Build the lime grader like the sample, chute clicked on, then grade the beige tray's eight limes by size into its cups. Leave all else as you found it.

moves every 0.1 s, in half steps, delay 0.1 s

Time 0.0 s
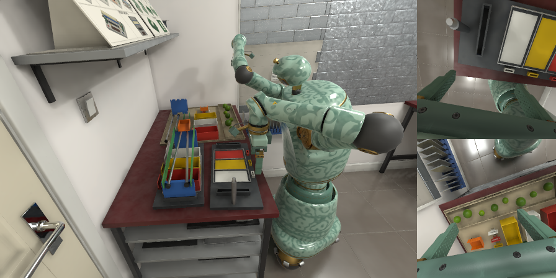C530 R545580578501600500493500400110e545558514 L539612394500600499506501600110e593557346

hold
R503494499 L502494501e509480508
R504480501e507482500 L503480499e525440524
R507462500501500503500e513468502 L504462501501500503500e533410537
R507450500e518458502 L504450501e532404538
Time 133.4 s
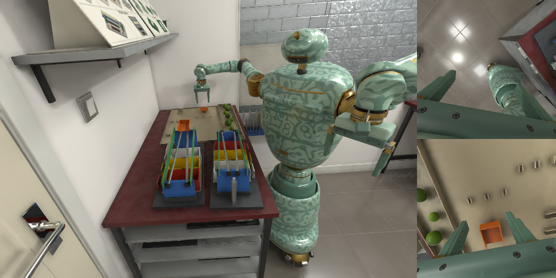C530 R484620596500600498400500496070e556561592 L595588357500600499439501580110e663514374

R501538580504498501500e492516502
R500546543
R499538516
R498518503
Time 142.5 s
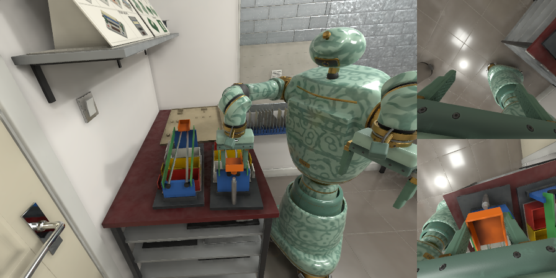C530 R518603380500600500400500503057e530563450 L591588334500600499457501590110e661514337

hold
R501502488
R500506478
R500508483
R499508494
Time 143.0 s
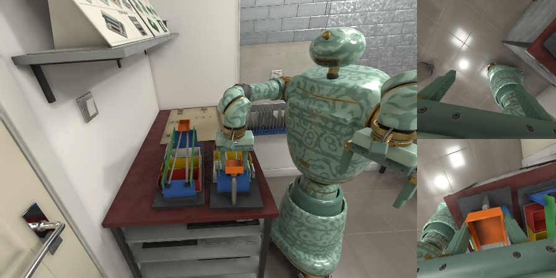C530 R518604377500600501400500503057e532563446 L591588334500600499457501590110e661514337

R500510500
R501512503
R502516501
R502514501
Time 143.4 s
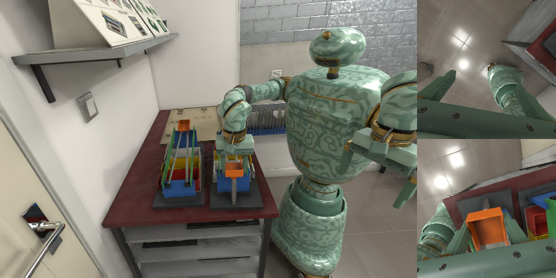C530 R518607377500600500400500504057e532565446 L591588334500600499457501590110e661514337

R502508501
R500502500
hold
hold
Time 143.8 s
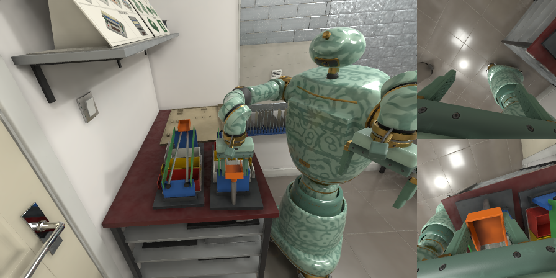C530 R518609377500600501400500503057e532566446 L591588334500600499457501590110e661514337

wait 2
R502504501
R502510501
R500514500
R500514500
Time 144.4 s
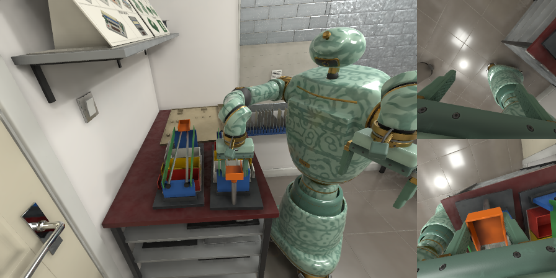C530 R518610377500600500400500503057e531567447 L591588334500600499457501590110e661514337

R500520500
R500526500
R500526500
hold
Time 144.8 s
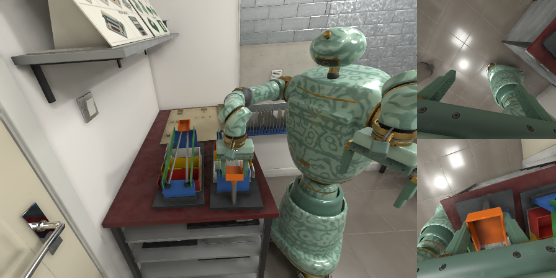C530 R518611377500600500400500504057e531567447 L592588335500600499457501590110e661514337

hold
hold
R500514500
R500506500
R500500500
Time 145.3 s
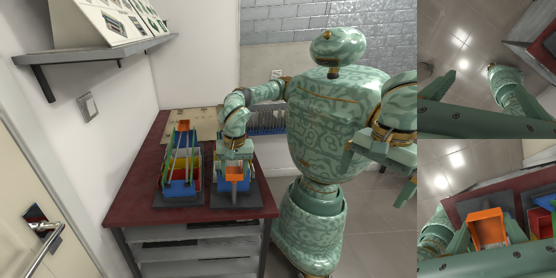C530 R518611377501600500400501504057e531567447 L591588334500600499457501590110e661514337

R500496500
R500494500
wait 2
R500494500500500500513
hold
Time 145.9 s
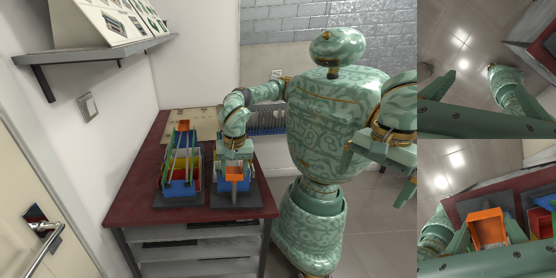C530 R518611377501600500400501504057e531567447 L591588334500600499457501590110e661514337

hold
hold
R502486501
R502460501
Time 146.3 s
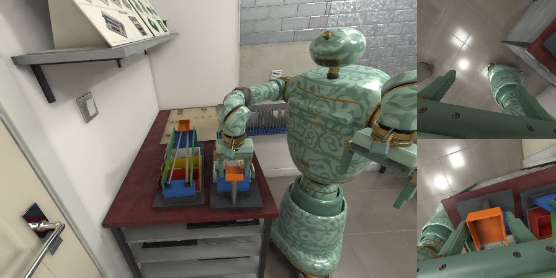C530 R518609377501600500400501503070e531565447 L591588334500600499457501590110e661514337

R503444517500506500500
R506444545501514498500
R506466577501524496484
R509494605500532493500e438524598
